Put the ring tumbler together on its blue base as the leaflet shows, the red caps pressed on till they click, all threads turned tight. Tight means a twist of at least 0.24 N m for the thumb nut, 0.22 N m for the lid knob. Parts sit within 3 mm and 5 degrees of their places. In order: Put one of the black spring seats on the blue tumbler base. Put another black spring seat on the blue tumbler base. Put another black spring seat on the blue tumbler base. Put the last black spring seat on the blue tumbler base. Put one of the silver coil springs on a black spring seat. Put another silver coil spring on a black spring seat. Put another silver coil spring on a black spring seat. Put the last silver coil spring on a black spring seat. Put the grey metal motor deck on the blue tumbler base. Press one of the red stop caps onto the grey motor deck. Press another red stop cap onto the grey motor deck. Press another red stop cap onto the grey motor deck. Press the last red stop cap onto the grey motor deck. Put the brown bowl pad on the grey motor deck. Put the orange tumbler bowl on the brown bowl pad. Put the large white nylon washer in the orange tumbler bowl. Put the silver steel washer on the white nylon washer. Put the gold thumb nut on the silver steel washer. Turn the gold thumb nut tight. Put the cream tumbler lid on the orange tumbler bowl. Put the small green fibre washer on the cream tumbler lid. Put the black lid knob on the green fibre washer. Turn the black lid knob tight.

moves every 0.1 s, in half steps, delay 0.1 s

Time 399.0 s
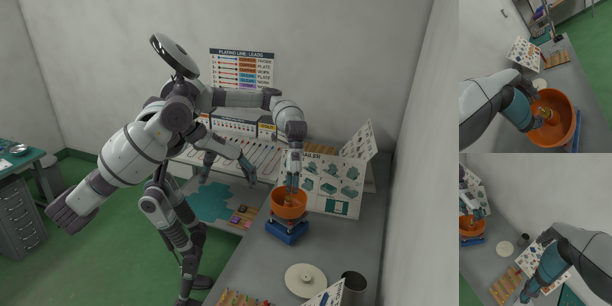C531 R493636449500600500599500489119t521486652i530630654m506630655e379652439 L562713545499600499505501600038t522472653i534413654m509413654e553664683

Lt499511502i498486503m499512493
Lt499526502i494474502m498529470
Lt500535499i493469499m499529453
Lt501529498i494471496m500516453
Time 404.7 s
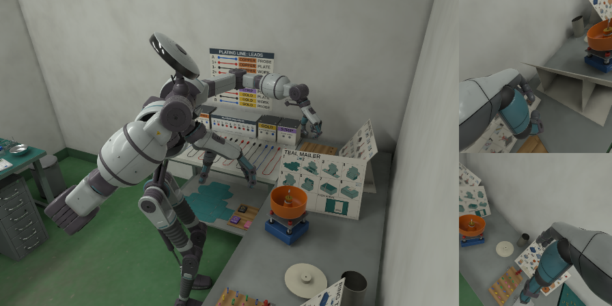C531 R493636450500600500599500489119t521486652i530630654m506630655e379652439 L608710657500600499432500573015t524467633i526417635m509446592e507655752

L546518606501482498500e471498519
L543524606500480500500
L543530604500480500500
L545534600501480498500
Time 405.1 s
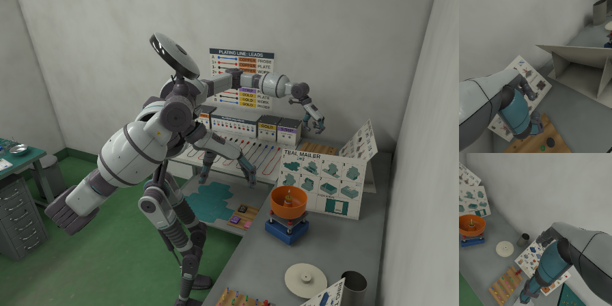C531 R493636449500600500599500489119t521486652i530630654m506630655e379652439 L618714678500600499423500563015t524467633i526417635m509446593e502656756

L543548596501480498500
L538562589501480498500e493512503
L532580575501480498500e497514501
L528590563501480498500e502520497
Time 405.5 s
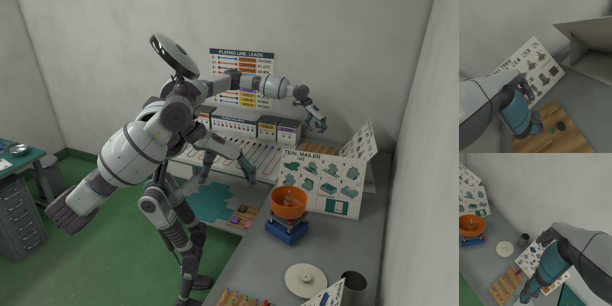C531 R493636449500600500599500489119t521486652i530630654m506630655e379652439 L626726697500600499415501552015t524467633i526417635m509446593e501658756

L520604546503480499500e504528493
L514608533501480498500e506530490
L508602517501482498500
L503590509501486498500
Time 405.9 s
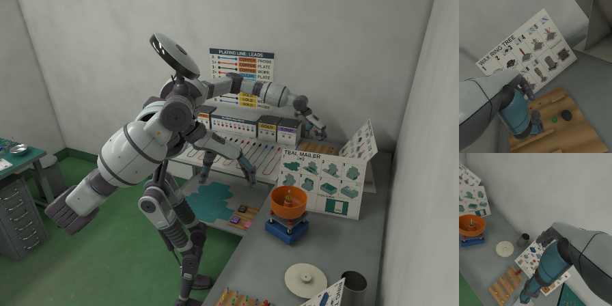C531 R493636449500600500599500489119t521486652i530630654m506630655e379651439 L629747705500600500408500540015t524467633i526417635m509446593e502664754

L501584498501492498500
L499578497
L499566497
L500550500
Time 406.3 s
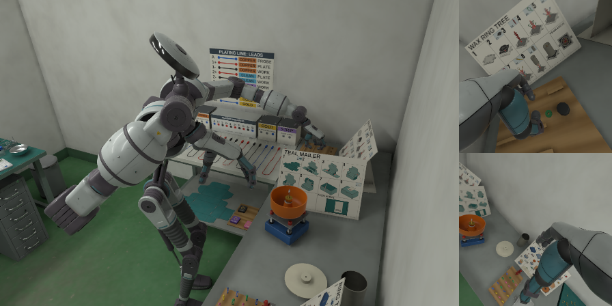C531 R493636449500600500599500489119t521486652i530630654m506630655e379651439 L629763705500600500407500536015t524467633i526417635m509446593e504670752

L500528500
hold
hold
hold
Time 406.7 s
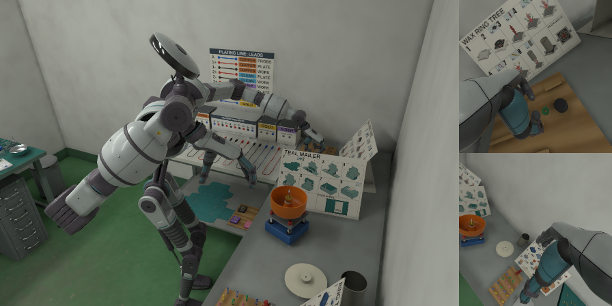C531 R493636449500600500599500489119t521486652i530630654m506630655e379651439 L629766705501600500407500536015t524467633i526417635m509446593e504672751

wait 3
Ri501500500
Ri502500500m502500500
Ri503500500m503500500
hold
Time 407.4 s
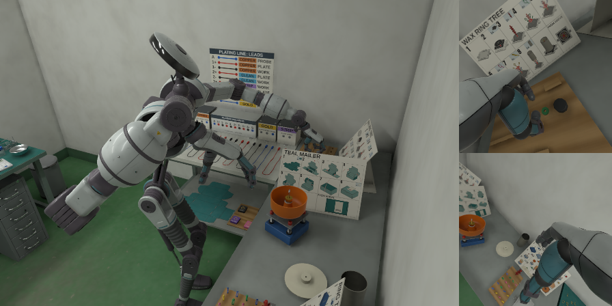C531 R493636449500600500599500489119t521486652i532629654m507630655e379651439 L629766705501600500407500536015t524467633i526417635m509446593e504672751

hold
Ri501500500
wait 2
R512506503500498500500t500503501i500494501m500497500
R526514507t500506501i500490501m500493500
R543536511500496500500t500510501i500488500m500490500
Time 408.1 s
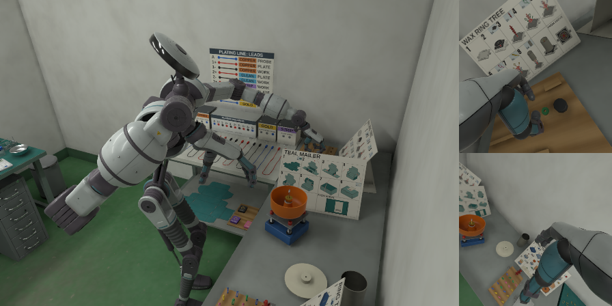C531 R494636450500600500599500490119t521488652i533626654m509629654e380651439 L629766705501600500407501536015t524467633i526417635m509446593e504672751

R553560513500494500500t500511501i500489500m500489500
R564578515500492500500t500511500i500490500m500489500e508502495
R570588517500492500500t500511500i500490500m500489500e516500494 Le502492501
R574592519499492497500t500511500i500489500m500489500e522496492
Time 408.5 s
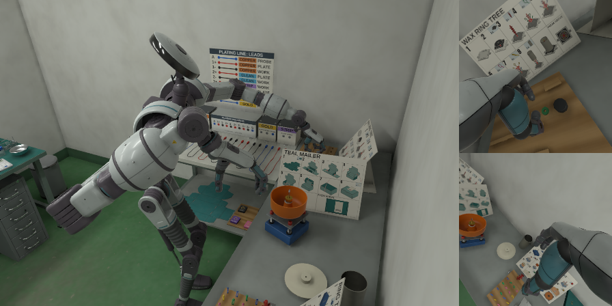C531 R506649453499600500600501494092t522501654i533611655m509615654e383650438 L629766705501600500407500536015t524467633i526417635m509446593e505672751

R574594519499492497500t500511500i500489500m500489500e524490492
R574594519499492497500t500511500i500489500m501489500e528490490
R575594520501492498500t500510500i500495500m501489500e542490487
R575592520501492498500t500509500i500495500m500495500e547490485 L500498500
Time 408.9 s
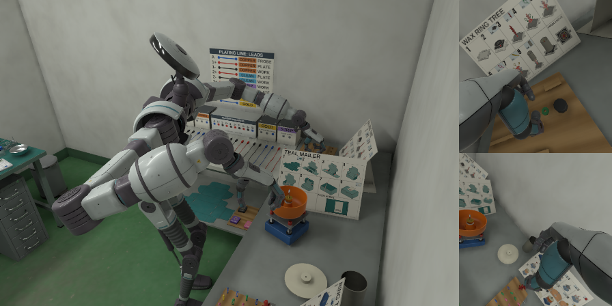C531 R519666456499600500600501499068t522513653i533599655m509603654e388648436 L629767705500600500407500536015t524467633i526417635m509446593e505671751

R576592518499492497500t500502500m500495500e550492485
R575594517499492497500t500502500m500497500
R575594517499492497500m500498500
R574594519499492497500t500509499i500495499m500496499
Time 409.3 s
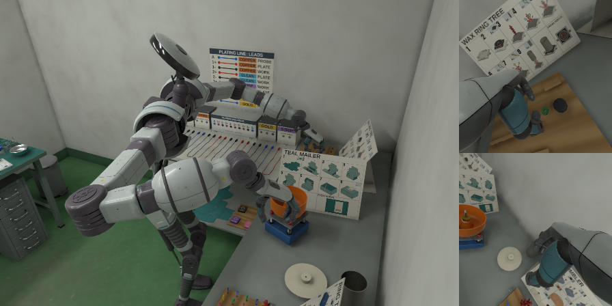C531 R536687460499600500600501506055t522520653i533594655m509595655e402646432 L629766705501600500407500536015t524467633i526417635m509446593e505671751

R574594519499492497500t500502500i501500500m500499500
R572596518499492497500i500501500
R567600517499492497500
R560606515498492499500i500501500
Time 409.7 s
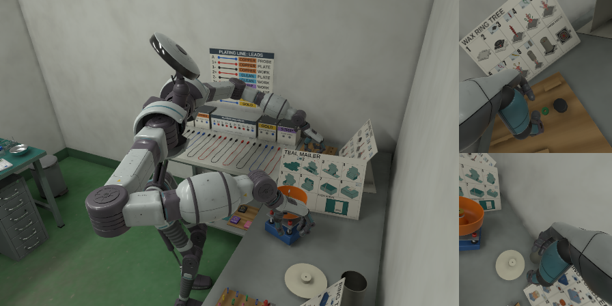C531 R551706464500600500599500511051t521523653i534594654m509594654e417646430 L629766705501600500407500536015t524467633i526417635m509446593e505671751

R553608513499492497500
R546610510499492497500
R540612509501494498500
R531614508500494500500e558512502
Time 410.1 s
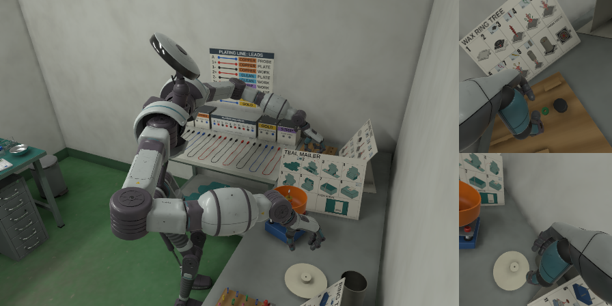C531 R561728467500600500599500517052t521522653i534594654m509594654e431649430 L629766705501600500407500536015t524467633i526417635m509446593e505671751

R525614506499492497500
R519602503499492497500
R509592501498494499500
R504570500
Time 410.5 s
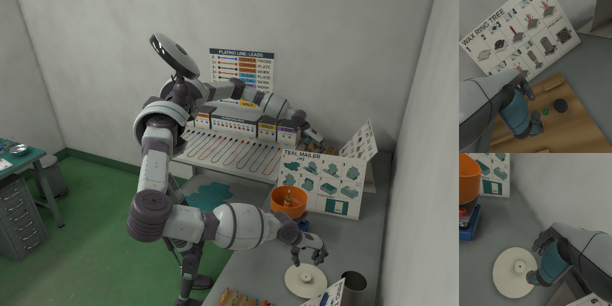C531 R566750468499600500598500522052t521522653i534594654m509594654e441653431 L629766705500600500407500536015t524467633i526417635m509446593e505671751

R502550501499498497500
R500528500
R500510500500498500500
R500500500
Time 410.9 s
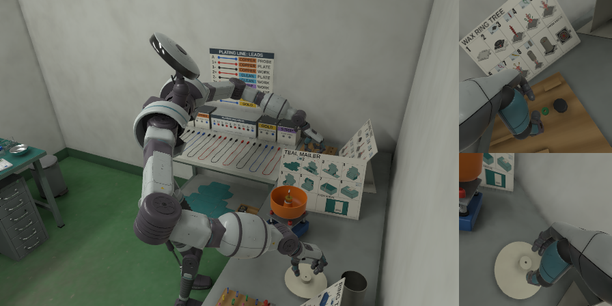C531 R566759468500600500597500523052t521522653i534594654m509594654e443654431 L629766705501600500407500536015t524467633i526417635m509446593e505671751

hold
hold
hold
R503512509
R506522516
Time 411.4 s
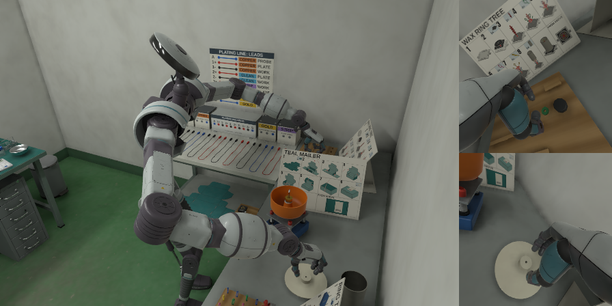C531 R566759468500600500597500524052t521522653i534594654m509594654e444655431 L629766705501600500407500536015t524467633i526417635m509446593e505671751

R508532517
R506534509
R502534504
R500528500
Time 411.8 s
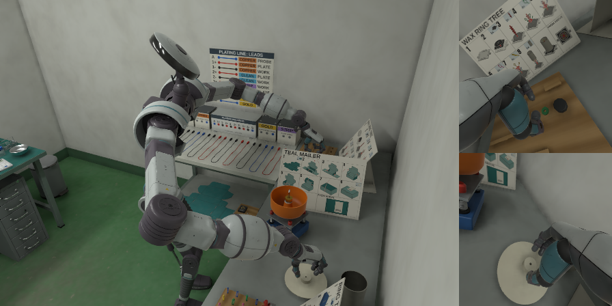C531 R567766471500600500597500524052t521522653i534594654m509594654e448657432 L629766705501600500407500536015t524467633i526417635m509446593e505671751

R500524500
R497524501
R500518500
R501510498
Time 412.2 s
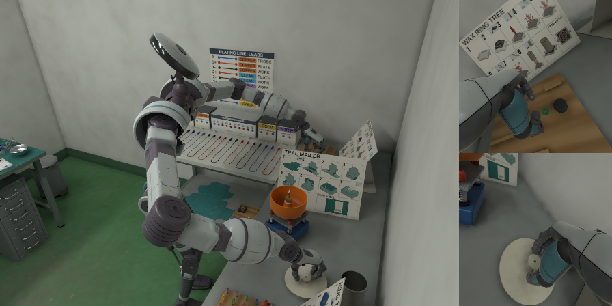C531 R567771471500600500597500524052t521522653i534594654m509594654e449659432 L629766705501600500407500536015t524467633i526417635m509446593e505671751

hold
R499502502
hold
R500502500
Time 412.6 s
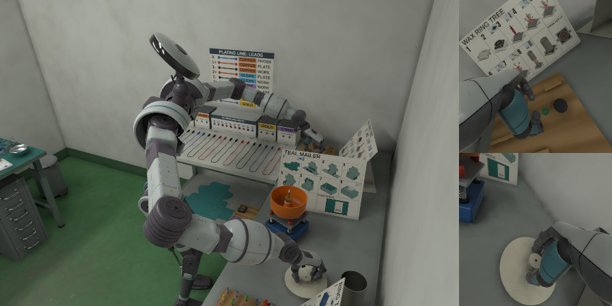C531 R567771471500600500597500524052t521522653i534594654m509594654e450659433 L629766705501600500407500536015t524467633i526417635m509446593e505671751

Rt500502500i500498500m500498500
Rt500506500i500495500m500495500
hold
Ri500495500m500495500
Rt500505500i500495500m500495500
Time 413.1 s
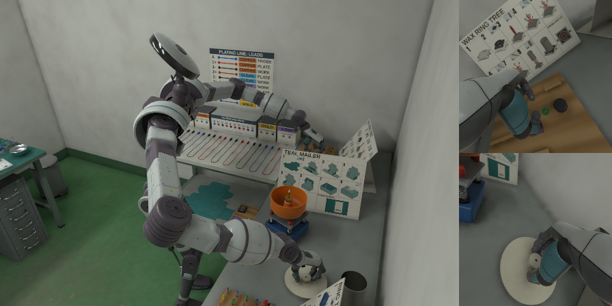C531 R567771471500600500597500524043t521526654i534589654m509589654e450659433 L629766705501600500407501536015t524467633i526417635m509446593e505671751

Rt500505500i500495500m500495500
Rt500505500i500495500m500495500
Rt500506499i500495500m500495500
Rt500506500i499500500m500500499
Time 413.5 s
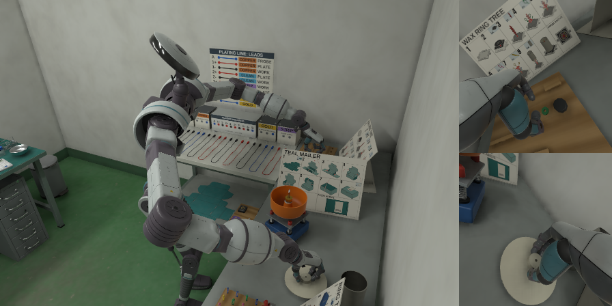C531 R567771471500600500597500524034t521530654i534584655m509584655e450659433 L629766705501600500407500536015t524467633i526417635m509446593e505671751

Rt500501500i500499500m500499500
Rt501509498i499496499m500496499
Rt502517495i499490497m499490497
R500500500t502524493i499488497m499488496
R500484500
R500466500i499488497m500489496e491482496
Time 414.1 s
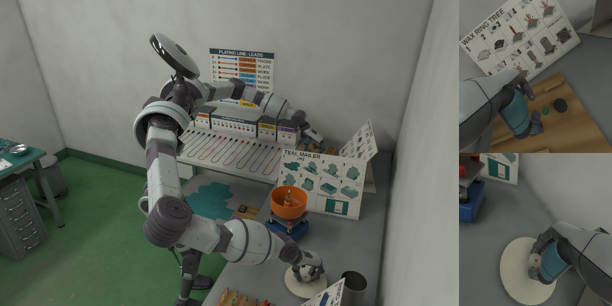C531 R567771471500600500597500524029t521533653i534583654m509582654e449659432 L629766705500600500407500536015t524467633i526417635m509446593e505671751

R502442501
R500426500
R499410502500498500500
R501398506500494500500
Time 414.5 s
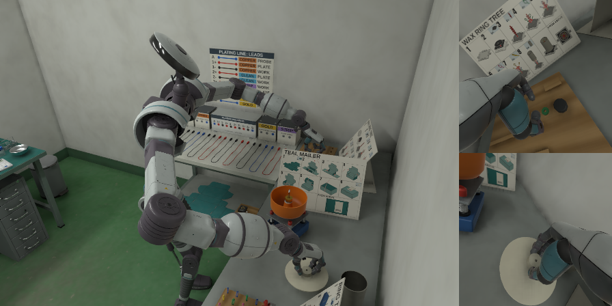C531 R567757471501600500597500524029t521532653i534582654m509582654e444654431 L629766705501600500407500536015t524467633i526417635m509446593e505671751

R500394512500490500500
R499392523502488501500
R499394535502488501500
R499398549500486500500
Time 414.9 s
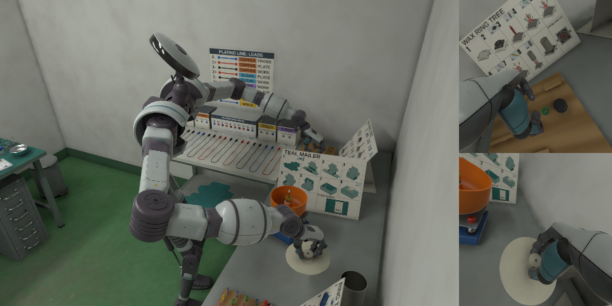C531 R567735475501600500595499531029t521532653i534582654m509582654e439650430 L629766705501600500407501536015t524467633i526417635m509446593e505671751

R499410564499486502500
R498420577501486503500e516484501
R499430587502488501500e527482503
R499440594500488500500
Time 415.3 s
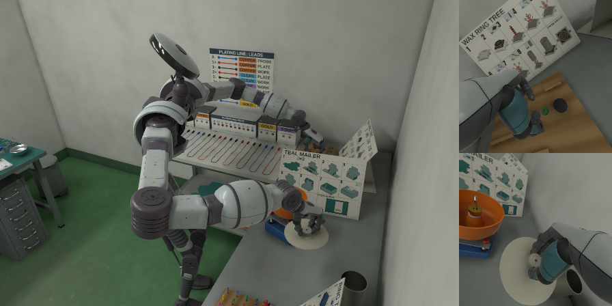C531 R567718490501600500592499540029t521532653i534582654m509582654e441647430 L629766705501600500407501536015t524467633i526417635m509446593e505671751

R496454602499486502500
R497460605502486501500
R497466605502488501500
R497470600502488501500
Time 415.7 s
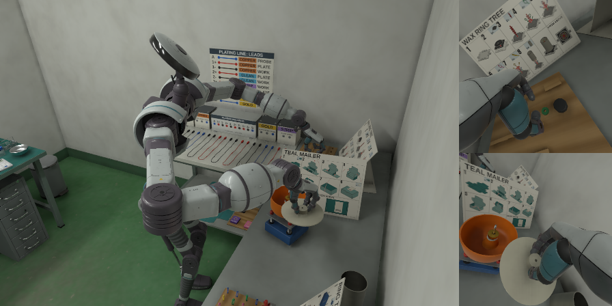C531 R566710510500600499588500548029t521532653i534582654m509582654e451646432 L629766705501600500407500536015t524467633i526417635m509446593e505671751

R497474590500488500500e552488512
R496478576500490500500e547486511
R497482560500492500500
R497490546
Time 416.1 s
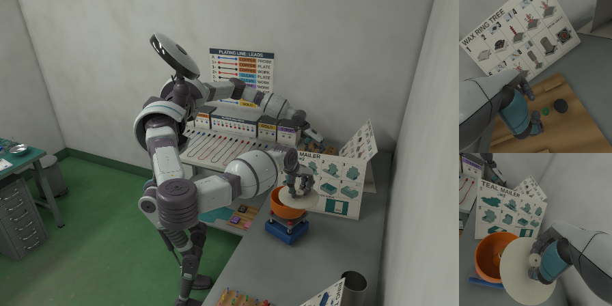C531 R565706527500600499584500554029t521532653i534582654m509582654e461644434 L629767705500600500407500536015t524467633i526417635m509446593e505671751

R501488524503498499500
hold
hold
Rt503523494
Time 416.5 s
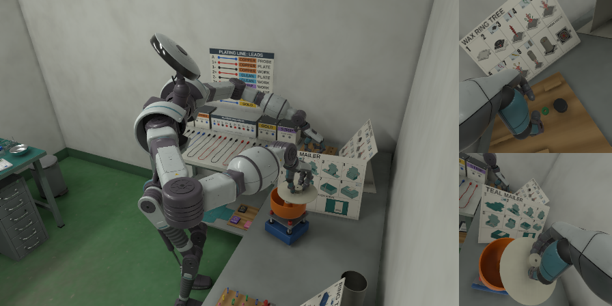C531 R565704530500600500583500555029t521532653i534582654m509582654e462644435 L629766705501600500407500536015t524467633i526417635m509446593e505671751

hold
hold
R493504519
R482508539
R477512554498498499500
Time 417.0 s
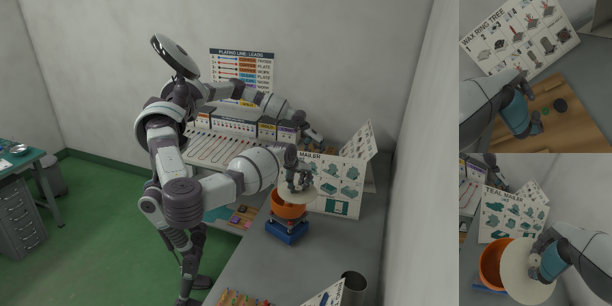C531 R564705532500600500583500555029t521532653i534582654m509582654e464644435 L629766705501600500407500536015t524467633i526417635m509446593e505671752

R476514556
R479516548
R486516534
R494510517
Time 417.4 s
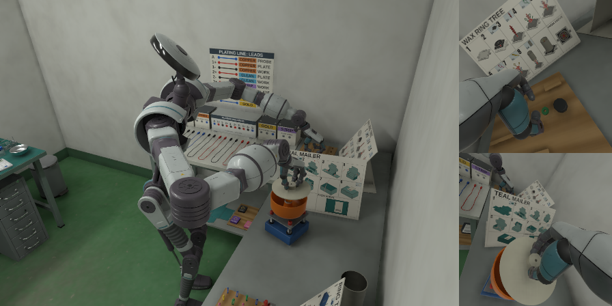C531 R560708542501600499583500556029t521532653i534582654m509582654e469645437 L629766705500600500407500536015t524467633i526417635m509446593e505671752

hold
hold
hold
hold
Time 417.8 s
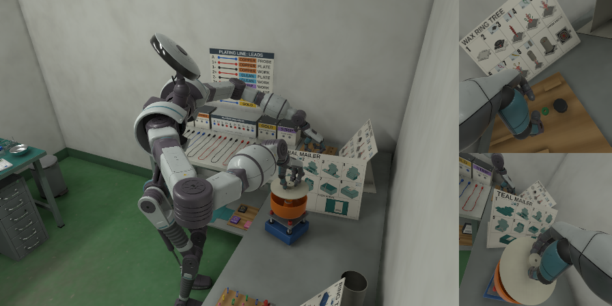C531 R559709543501600499583500556029t521532653i534582654m509582654e469646437 L629766705501600500407500536015t524467633i526417635m509446593e505671751

R498504499499500502500
R499510497
R498512499
R500512500
R500512500
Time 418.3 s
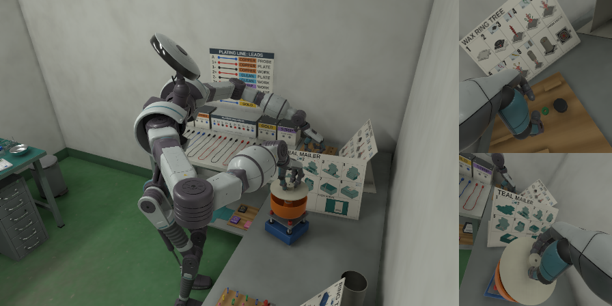C531 R559711543500600499583501556029t521532653i534582654m509582654e469646437 L629766705501600500407500536015t524467633i526417635m509446593e505671752

R500514500e498498499
R500518500
R500522500
R498532499
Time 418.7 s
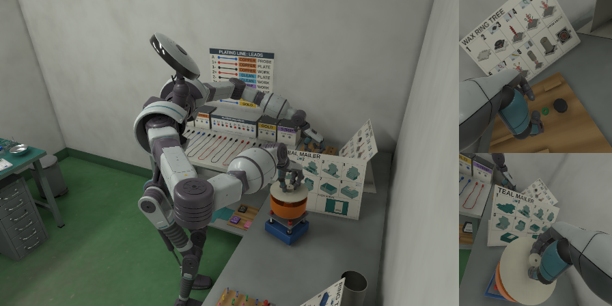C531 R559714543500600499583500556029t521533653i534582654m509582654e470647437 L629766705501600500407501536015t524467633i526417635m509446593e505671751

R500530500
R500526500
R498520499
R498512499
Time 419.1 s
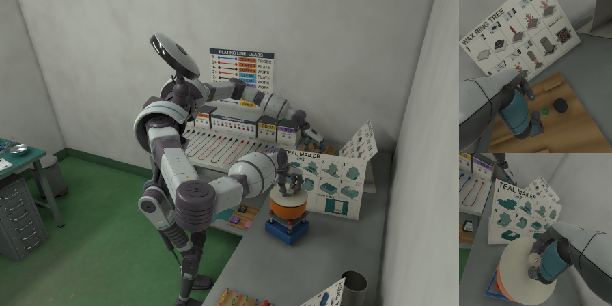C531 R559719543500600499583501556029t521533653i534582654m509582654e470649438 L629766705501600500407500536015t524467633i526417635m509446593e505671751

hold
hold
hold
hold
R500502500t502517496i498491498m499492497
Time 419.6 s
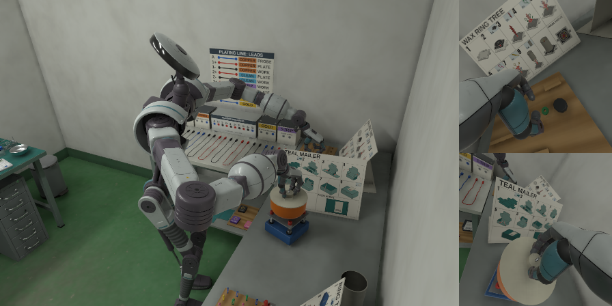C531 R559721543500600499583500556031t521532653i534583654m509583654e470649438 L629766705501600500407500536015t524467633i526417635m509446593e505671751

R500500500t501506499i499497499m500497499
R500498500t500499500i500501500m500501500
R500494500
R498480499t500499500i500501500m500501500
R495462497500502500500
R486444481t500497500i500503500m500503500
R473440461500504500500t500495500i500506500m500507500e444474480
